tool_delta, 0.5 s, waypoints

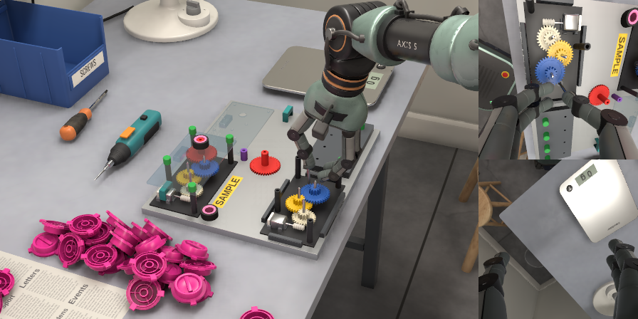R 216 518 1383, 0 100 0, -83 0 -55, 126, tips 0 -75 146, 12 74 147, -12 74 147. L 92 667 897, -19 98 10, -87 -21 44, 10, tips 0 14 144, 12 -14 146, -12 -14 147. Base. Camera 735, -2 59 81, 100 4 0

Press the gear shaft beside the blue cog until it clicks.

R499501500500500500500 L500499482503503491511t500508503i500497500m500497500 B500500500
